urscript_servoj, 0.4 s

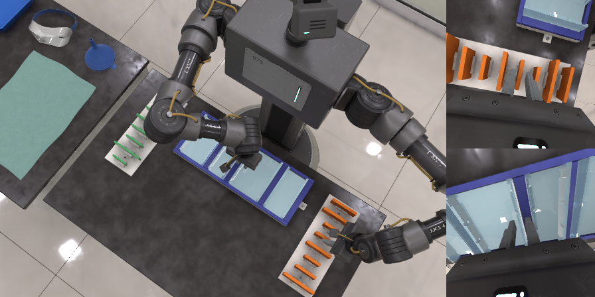R joints 96 -11 -107 120 -71 -4 40, 311 24 42, 0 0 -100, 0 -100 0, 20. L joints 103 80 -116 121 -60 15 -138, 369 390 66, 0 -44 -90, -100 0 0, 20. Torso joints 740. Base. Camera 712 204 1454, -27 -18 -95, -57 82 1
servoj([1.6835, -0.1891, -1.8609, 2.1027, -1.2426, -0.0614, 0.6902]) # right
rq_move(208) # right
servoj([1.8053, 1.3942, -2.0322, 2.1198, -1.0501, 0.2564, -2.4043]) # left
rq_move(208) # left
set_torso([0.740])
set_base([0.000, 0.000, 0.0000])

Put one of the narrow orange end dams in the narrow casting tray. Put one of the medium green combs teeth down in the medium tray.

servoj([1.8170, -0.0680, -1.8903, 2.2121, -1.1779, -0.0419, 0.4876]) # right
servoj([1.8039, 1.3908, -2.0326, 2.1211, -1.0482, 0.2540, -2.4002]) # left
set_torso([0.741])
set_base([0.000, 0.000, -0.0002])
